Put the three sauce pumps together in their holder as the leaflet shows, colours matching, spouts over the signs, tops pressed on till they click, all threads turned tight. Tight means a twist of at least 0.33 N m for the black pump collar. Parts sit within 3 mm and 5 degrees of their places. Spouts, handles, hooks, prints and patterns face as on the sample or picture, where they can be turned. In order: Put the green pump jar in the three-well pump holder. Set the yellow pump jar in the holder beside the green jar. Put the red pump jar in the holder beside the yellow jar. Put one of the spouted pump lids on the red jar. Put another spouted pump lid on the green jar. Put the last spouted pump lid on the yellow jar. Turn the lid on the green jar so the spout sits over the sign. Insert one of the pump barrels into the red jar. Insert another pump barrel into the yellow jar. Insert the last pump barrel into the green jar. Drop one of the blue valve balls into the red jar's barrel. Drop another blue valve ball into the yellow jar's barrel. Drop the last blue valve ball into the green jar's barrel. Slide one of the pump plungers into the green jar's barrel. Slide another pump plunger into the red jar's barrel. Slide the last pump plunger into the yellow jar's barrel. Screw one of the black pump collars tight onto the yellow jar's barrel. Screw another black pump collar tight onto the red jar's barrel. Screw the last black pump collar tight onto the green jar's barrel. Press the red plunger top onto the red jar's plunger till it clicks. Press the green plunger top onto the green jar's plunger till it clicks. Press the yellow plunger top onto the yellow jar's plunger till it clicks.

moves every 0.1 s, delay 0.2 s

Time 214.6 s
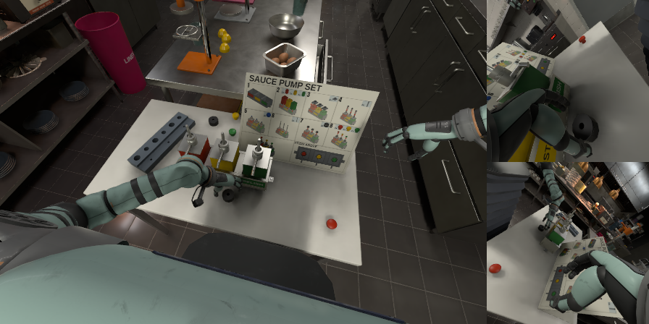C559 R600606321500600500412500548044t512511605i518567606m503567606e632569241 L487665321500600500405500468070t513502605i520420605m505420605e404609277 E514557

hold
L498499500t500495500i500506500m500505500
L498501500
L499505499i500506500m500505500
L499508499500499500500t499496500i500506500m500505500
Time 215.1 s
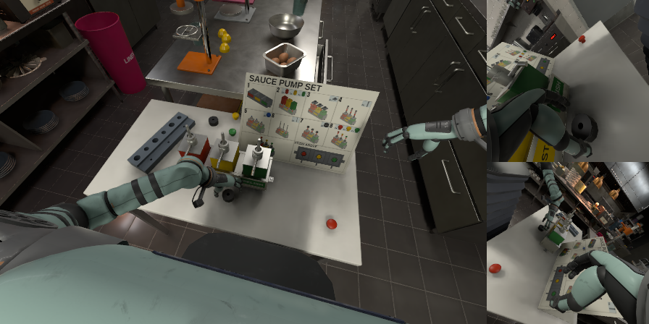C559 R600606321500600500412500548044t512511605i518567606m503567606e632569241 L487666321500600500405500468068t513501605i520421605m505421605e404609277 E514557

L499511499t499496500i500506500m500505500
L500512499t500496500i500506500m500505500
L500509499t500496500i500506500m500505500
L499504499t500496500i500505500m500505500
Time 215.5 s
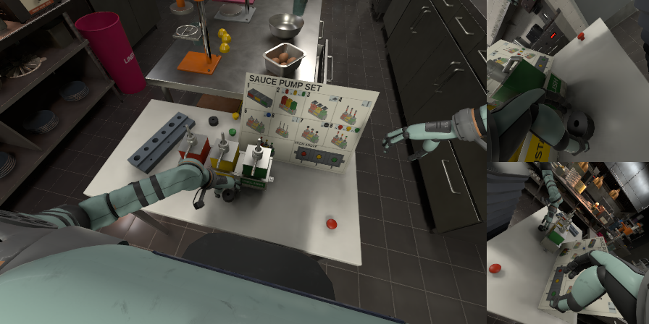C559 R600606321500600500412500548044t512511605i518567606m503567606e632569241 L487670321500600500406500467055t513496605i520429605m505427605e405610276 E514557

L499501499t500496500i500505500m500505500
Lt500496500i500505500m500505500
Lt500496500i500501500m500505500
Lt500501500i500499500m500505500
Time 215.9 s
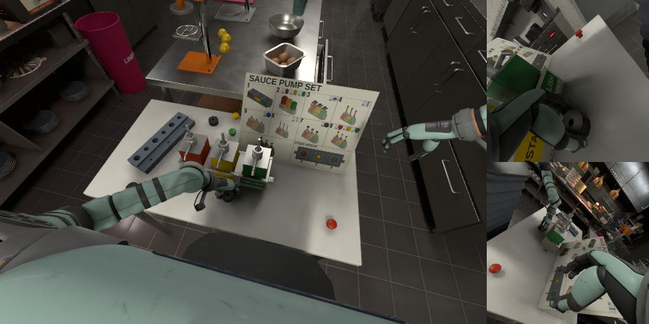C559 R600606321500600500412500548044t512511605i518567606m503567606e632569241 L487673321500600500406500467044t513491605i520435605m505433605e405611276 E514557

Lt500499500i500501500m500501500
Lt500493500i500504500m500502499
Lt501487498i500506499m500504498
Lt501484498i499507499m500506498
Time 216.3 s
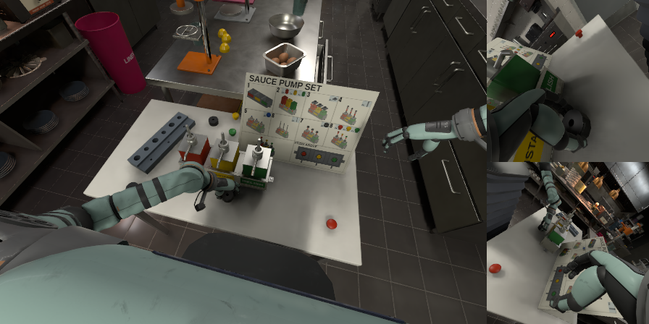C559 R600606321500600500412500548044t512511605i518567606m503567606e632569241 L487673321500600500406500467043t512492605i520436605m505437606e405611276 E514557

Lt501486498
L499498500t501486498i499508499m500508498
L499494500
L500488499
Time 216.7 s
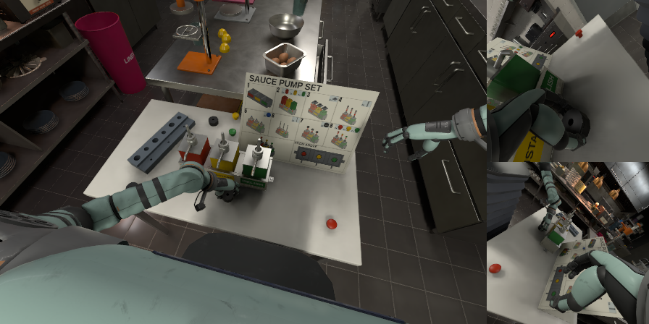C559 R600606321500600500412500548044t512511605i518567606m503567606e632569241 L487673321500600500406500467039t513489604i520437605m505437605e405611276 E514557

L500479499
L499470499
L499460500500501500500
L500452500
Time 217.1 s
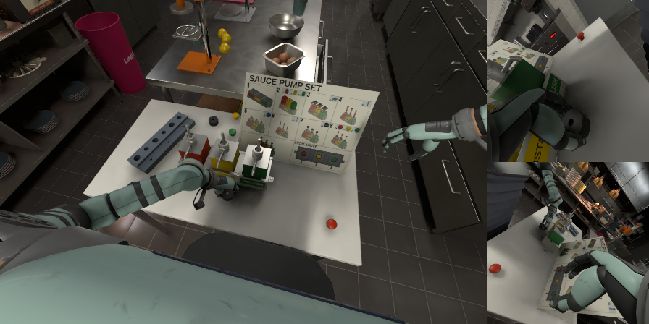C559 R600606321500600500412500548044t512511605i518567606m503567606e632569241 L487668321500600500406500467039t513489604i520437605m505437605e404610277 E514557

L499449502500504500500
L499449505500507500500e492477525
L499449509499508500500e494475528
L499450513499509500500
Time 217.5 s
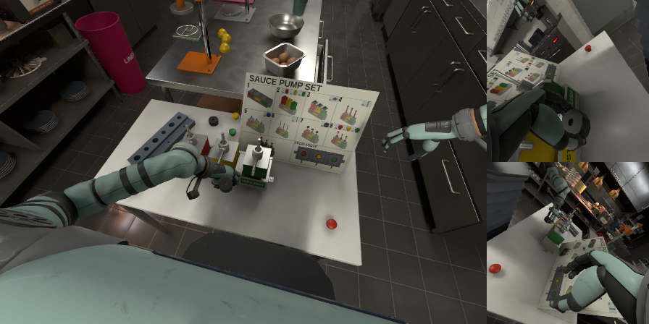C559 R600606321500600500412500548044t512511605i518567606m503567606e632569241 L487648321500600501405500470039t513489604i520437605m505437605e399603283 E514557

L499452519500510500500
L499454525500509499500
L498459529500509499500
L498465531500508500500
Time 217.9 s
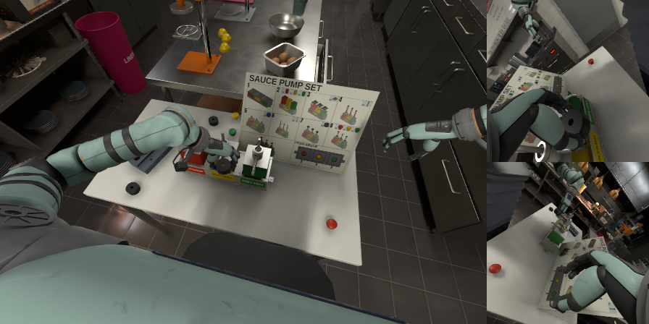C559 R600606321500600500412500548044t512511605i518567606m503567606e632569240 L486626327499600500401499483039t513489604i520437605m505437605e397590296 E514557

L498473529500506500500
L498480525500505500500e511491514
L498488520500503500500
L498495515
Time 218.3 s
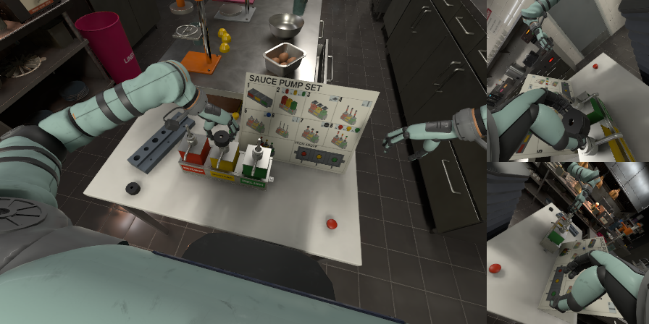C559 R600606320500600500412500548044t512511605i518567606m503567606e632568240 L486611341500600500400500495039t513489604i520437605m505437605e400579306 E514557

L499502509500501500500
L499507504
L499506501
L500503499
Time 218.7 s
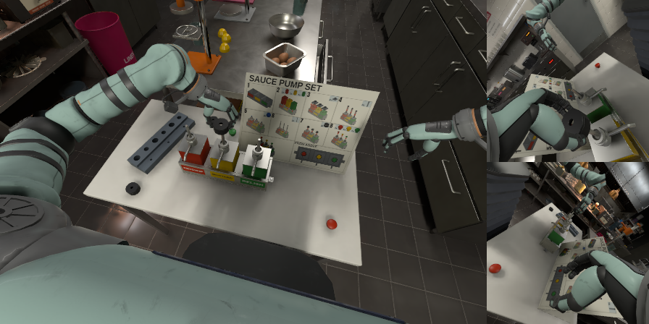C559 R600606320500600500412500548044t512511605i518567606m503567606e632568240 L486609348500600499400500499039t513489604i520437605m505437605e404578309 E514557

hold
L499500499
L499499499
hold
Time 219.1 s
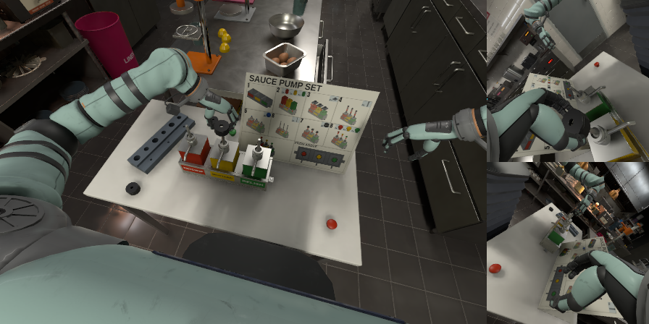C559 R600606320500600500412500548044t512511605i518567606m503567606e632568240 L486611349500600500400500499039t513489604i520437605m505437605e404579309 E514557

hold
L499502499500500499500
L499506499499500499500
L500510499498500499500
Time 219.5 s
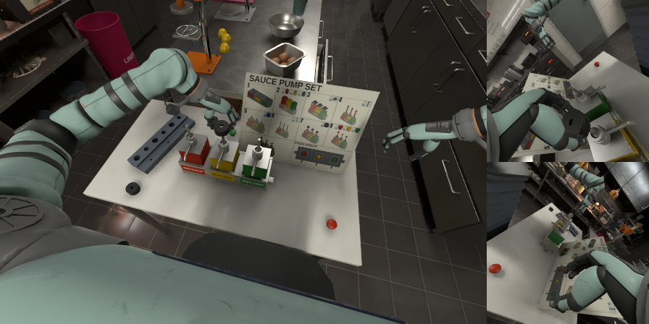C559 R600606320500600500412500548044t512511605i518567606m503567606e632568240 L486612349500600500400500499039t513489604i520437605m505437605e404580309 E514557

L500512499498500499500
L499511499
L499510499
L499511499
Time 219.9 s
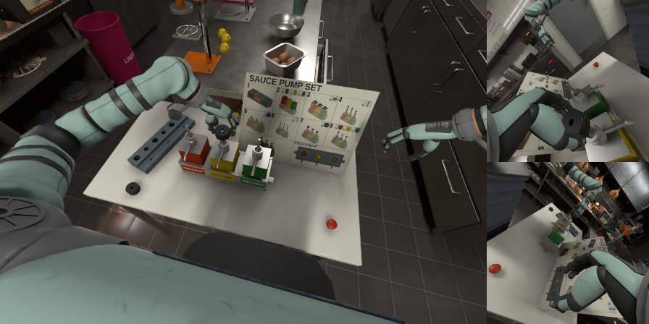C559 R600606320500600500412500548044t512511605i518567606m503567606e632568240 L486617349502600497400502499039t513489604i520437605m505437605e405582308 E514557

L499514499
L499516499
L499517499
L499514499
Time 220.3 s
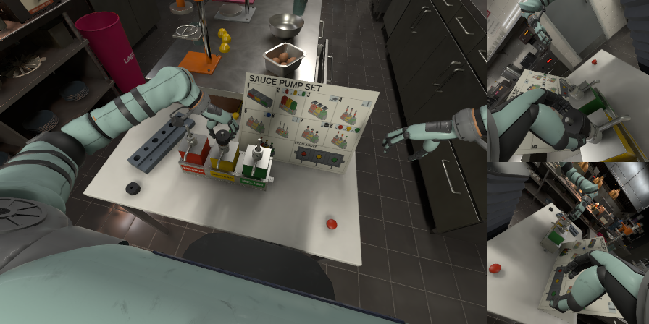C559 R600606320500600500412500548044t512511605i518567606m503567606e632568240 L485623349502600497400502499039t513489604i520437605m505437605e405585306 E514557

L499510499
L499505499
L499502499
hold
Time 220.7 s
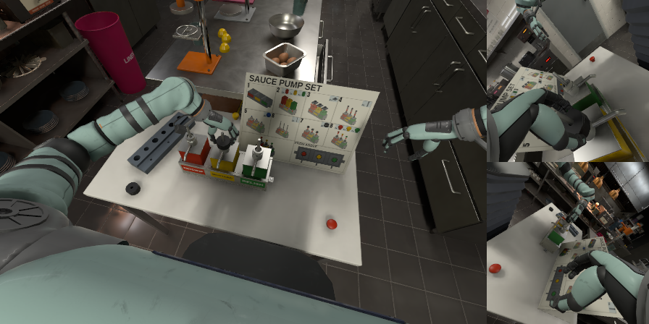C559 R600606320500600500412500548044t512511605i518567606m503567606e632568240 L485629349502600497400502499039t513489604i520437605m505437605e406589305 E514557

hold
L499500499500510500500
L499500498500523500500
L499500498499535500500
L498500498499545500500
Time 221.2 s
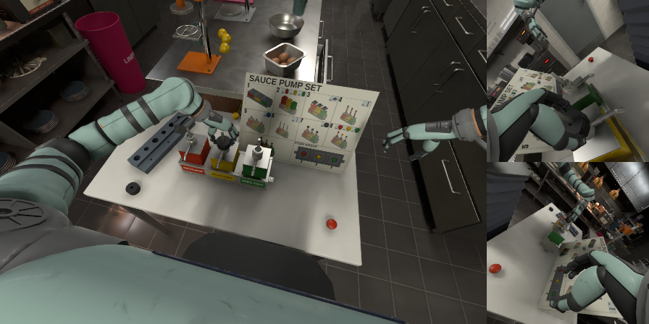C559 R600606321500600500412500548044t512511605i518567606m503567606e632569240 L485629349502600497400502505039t513489604i520437605m505437605e407589306 E514557

L498500498500550500500
L497500498501551500500
L497500498500551501500
L497500498500550501500i499509498m501506499
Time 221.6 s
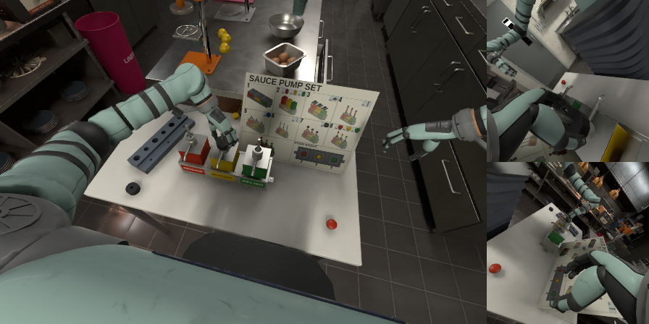C559 R600606320500600500412500548044t512511605i518567606m503567606e632568240 L485629348500600496422502563039t512489604i520437605m505437605e419584314 E514557

L497500499500550500500
L497500500501551500500
L497500500501551501500e528476512
L497500501500550501500e524470512
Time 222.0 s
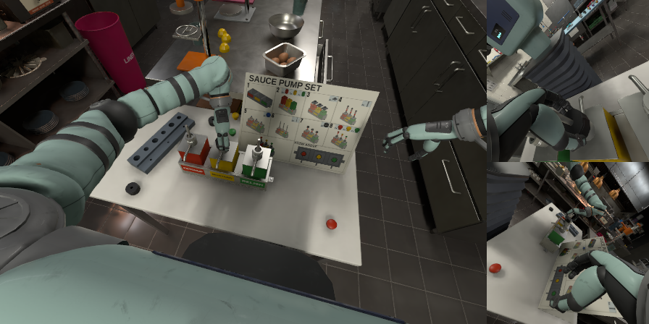C559 R600606320500600500412500548044t512511605i518567606m503567606e632568240 L484630348497600497487502599039t513490604i520438605m505438605e434578322 E514557

L497500502500550500500e519473509
L498500502500550500500e513478506
L498500501500550501500e506484503
L498500501500550500500e499491502
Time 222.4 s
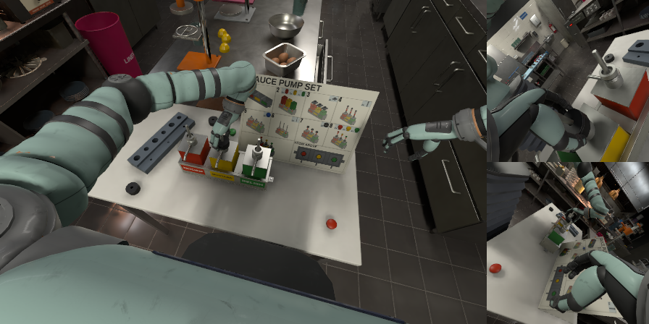C559 R600606320500600500412500548044t512511605i518567606m503567606e632569240 L483630349497600501559502580039t513490604i520438605m506438605e444567327 E514557

L498500501500550500500
L499500501500550500500e485504498
L499500501500550500500
L500500501500548500500
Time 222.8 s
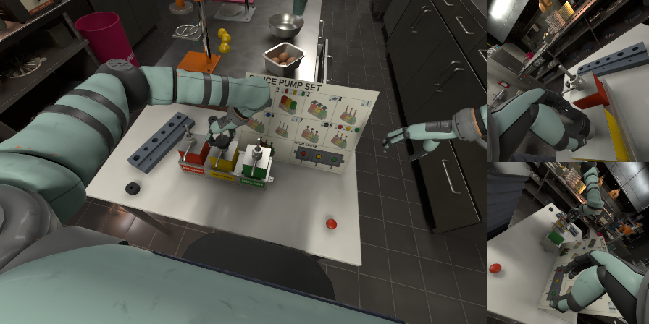C559 R600606320500600500412500548044t512511605i518567606m503567606e632568240 L483629350497600503599502517039t513490604i520438605m506438605e443562328 E514557

L500500500501539499500
L500499500501528499500
L499499500501515500500
hold
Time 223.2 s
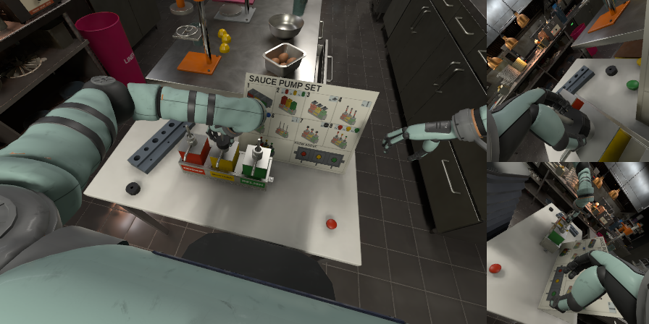C559 R600606321500600500412500548044t512511605i518567606m503567606e632569240 L484630350500600504586502450039t513490604i520438605m506438605e433570325 E514557

hold
hold
Lt501489499i499506499m500504499
L499499499499501500500t500496500i500502500m500502500
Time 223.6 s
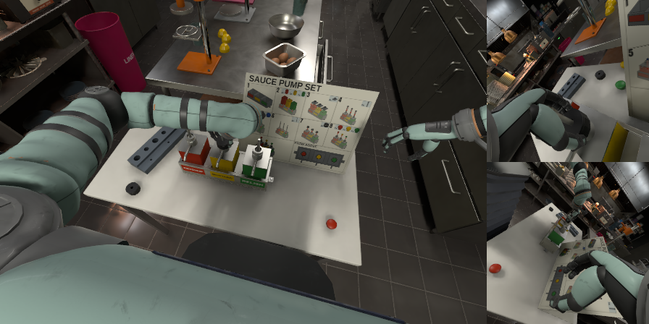C559 R600606321500600500412500548044t512511605i518567606m503567606e632569240 L484630350500600504579502439039t513490604i520438605m506438605e430573324 E514557

L500498498497501500500t500501500i500499500m500499500
L500498497496498500500t500501500i500499500m500499500
L500498497498488500500t500502500i500498500m500498500
L500498498499477500500t500502500i500498500m500498500
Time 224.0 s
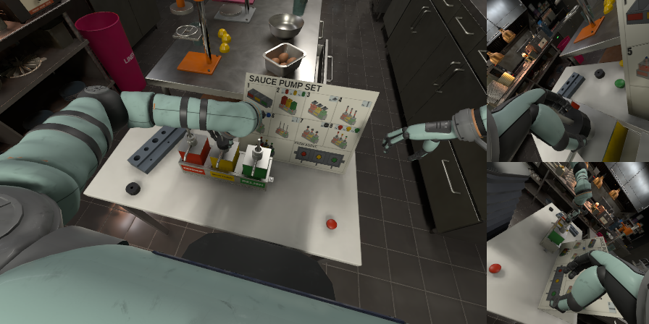C559 R600606320500600500412500548044t512511605i518567606m503567606e632569240 L484630350500600501579501439042t513491604i520436605m506437605e430572324 E514557

L500498499500463500500t500505500i500493500m500493500
L499498498500452500500t500504500i500492500m500492500
L499498499500448500500t500502500
L499498499500448500500
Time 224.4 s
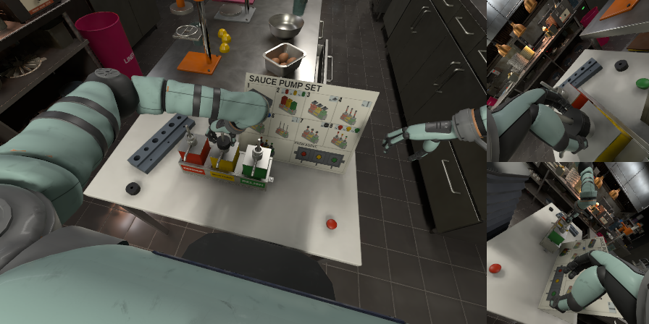C559 R600606320500600500412500548044t512511605i518567606m503567606e632569240 L484630349500600500598500479050t513494604i520432605m506432605e438565327 E514557

L499498499500448499500t500499500
L498498499500447499500
L498498499500447500500
L499499498500448500500
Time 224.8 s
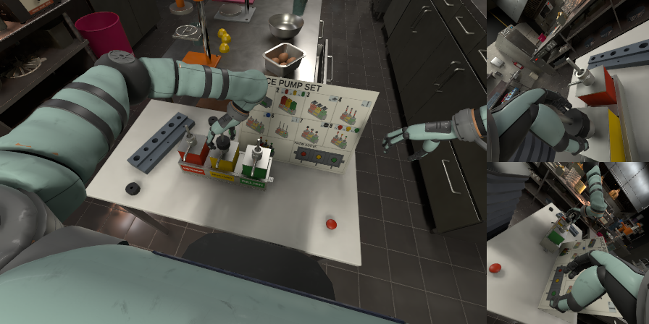C559 R600606320500600500412500548044t512511605i518567606m503567606e632569240 L484630349500600500583500556055t513495604i520427605m506427605e446558328 E514557

L499499498500448499500
L499499499500448499500e472508497
L499499499500448499500e464512494
L498499499500448499500e458513490
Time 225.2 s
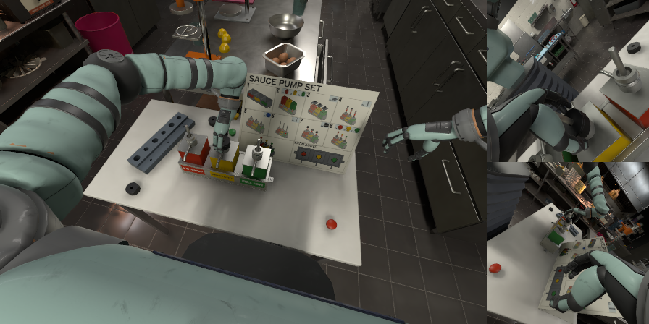C559 R600606320500600500412500548044t512511605i518567606m503567606e632569240 L484629349500600501515499599055t513495604i520427605m506427605e441558328 E514557

L498499499500447499500
L498499499500447499500
L499499498500448499500
L499499498501448499500e461490484
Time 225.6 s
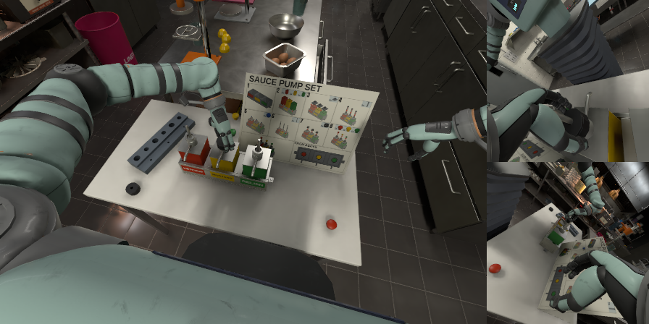C559 R600606320500600500412500548044t512511605i518567606m503567606e632569240 L485630349499600500438500579055t513495604i520427605m506427605e424562325 E514557

L499499499501447500500
L499499499501449500500
L500498499501459499500
L501497497501472498500
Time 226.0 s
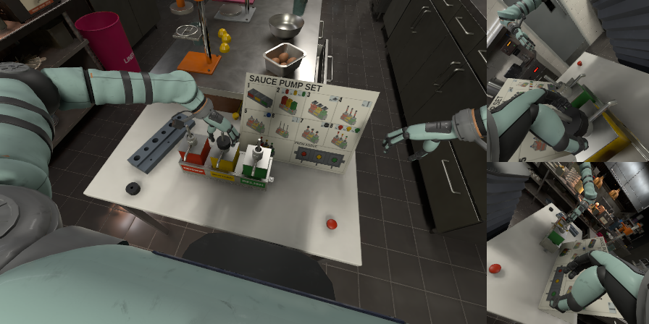C559 R600606320500600500412500548044t512511605i518567606m503567606e632569240 L484630350498600499400498508055t513495604i520427605m506427605e408557318 E514557

L501498497500485499500e502486502
hold
hold
hold
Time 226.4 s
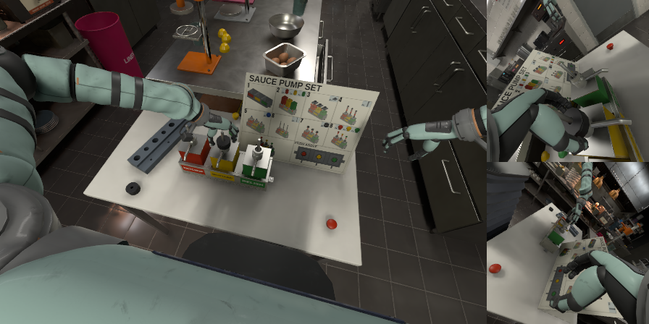C559 R600606320500600500412500548044t512511605i518567606m503567606e632568240 L485629349500600500404500472055t513495604i520427605m506427605e405548318 E514557

Lt500496500i500503500m500503500
Lt500494500i500506500m500505500
L499500499
Lt500495500i500505500m500505500
L500499499t500496500i499502500m500502500
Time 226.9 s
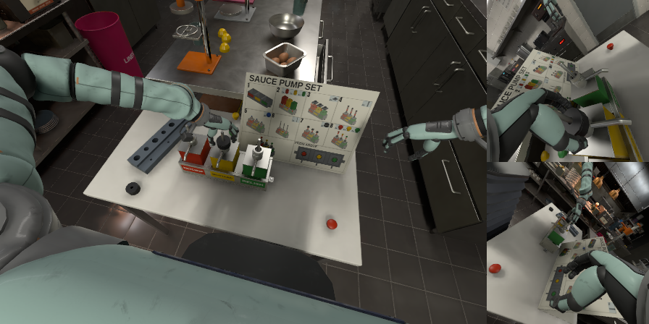C559 R600606320500600500412500548044t512511605i518567606m503567606e632568240 L485629349500600500404500473049t513492604i520430605m506430605e405548317 E514557

L500498499500502500500t500492499i499503500m500504499
L499499499500511500500t501488498i499505499m499505498
L499499499500523500500t501488498
L499500499500537500500t500487498i500508499m500507499
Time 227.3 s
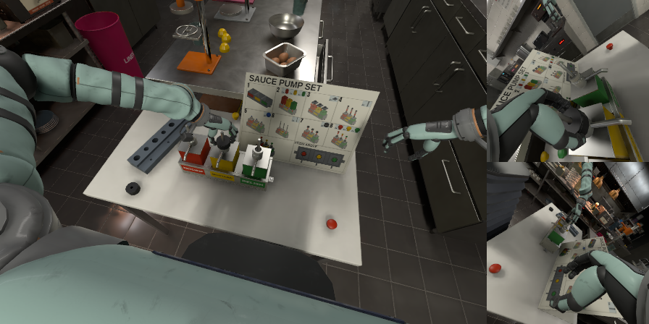C559 R600606320500600500412500548044t512511605i518567606m503567606e632568240 L485630349500600500403500474042t513488604i520433605m506433605e405549318 E514557

L500500498500548500500t499489498
L500499498500553499500t499489499i500507500
L500499498500554499500t499490499i500505500m500505499e537513516
L500499498500553500500t499492499i499504500m500504499
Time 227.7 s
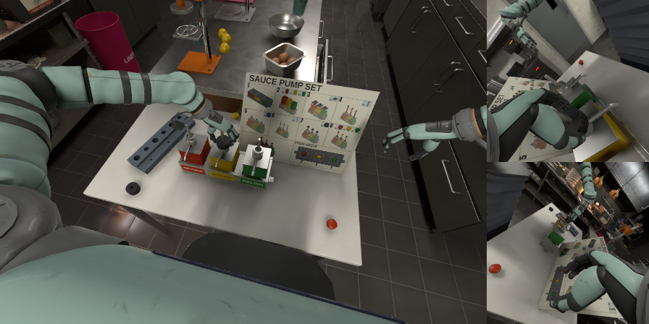C559 R600606320500600500412500548044t512511605i518567606m503567606e632568240 L484630349499600500403499526039t513486604i520435605m505434605e409558319 E514557

L500499498501553501500t499494500i500502500m500502500
L500499498501554501500t499495500i500501500
L499500498500554501500t499496500m500501500e546500509
L499500499501553501500t499496500i499500500
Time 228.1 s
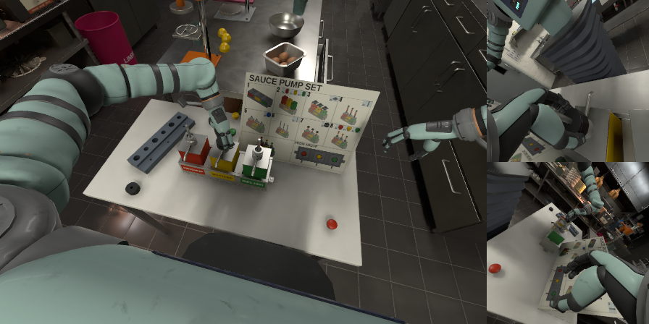C559 R600606320500600500412500548044t512511605i518567606m503567606e632568240 L484630349501600500453500588040t513488604i520435605m505435605e425562325 E514557

L499499499501553501500t499497500m501500500
L499499499501554501500
L499499499501554501500t499494499i500501500m500501500
L499499499501554501500t499492499i500502500m500502500
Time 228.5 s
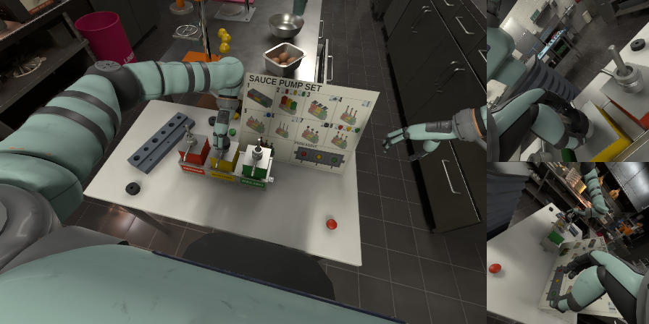C559 R600606320500600500412500548044t512511605i518567606m503567606e632568240 L484630349501600499532500595041t513489605i520435605m505435605e441562328 E514557

L498499500502553501500t498491499i500503500e502502500
L498499500502553501500t498493499e496499500
L498499499501554501500t498495499i500502499
L498499499501554500500t498496500i500501500
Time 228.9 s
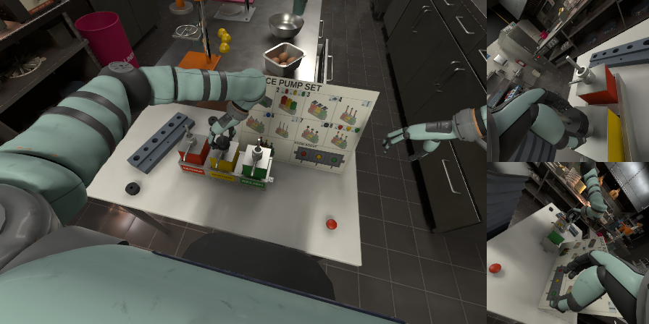C559 R600606320500600500412500548044t512511605i518567606m503567606e632568240 L484630349501600499591500542040t513488605i520434606m506434606e444563327 E514557

L498499500501551499500t498497500m500501500
L498499500501542500500
L498499500502530500500e480527487
L499499499502516499500
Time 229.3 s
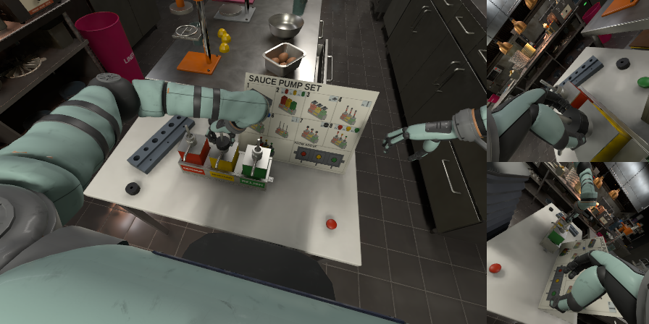C559 R600606320500600500412500548044t512511605i518567606m503567606e632568240 L484630349500600499593499463041t513488605i520434605m506434606e436569326 E514557

hold
L499499500501501500500t499497500i500501500
hold
L499499499
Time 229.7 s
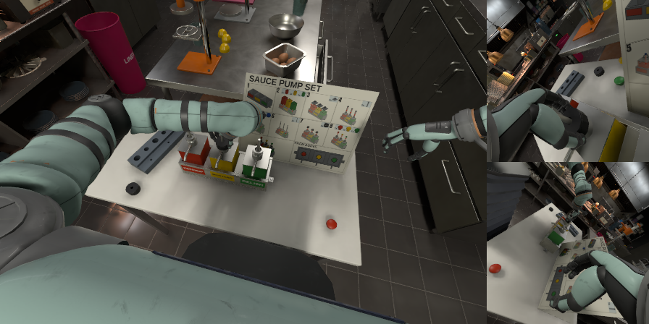C559 R600606320500600500412500548044t512511605i518567606m503567606e632569240 L484630349500600500579500438041t513488605i520434606m506434606e430576322 E514557

Lt499498500m500501500
L499498499t500499500m500501500
Lt500501500i500499500m500499500
L499498499t500502500i500498500
L499497499500498500500t500502500i500497500m500498500
L499497499500489500500t500503500i500497500m500497500
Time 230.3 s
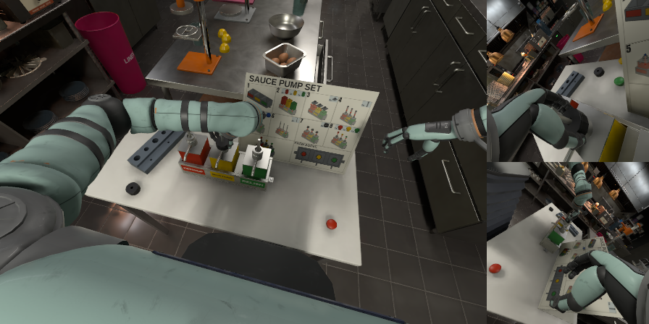C559 R600606320500600500412500548044t512511605i518567606m503567606e632569240 L484630349500600500579500438042t513489605i520434606m506434606e430576322 E514557

L499498499500478500500t500506500i500494500m500494500
L499499499500464500500t500504500
L499499499500454500500
L499498499500450500500
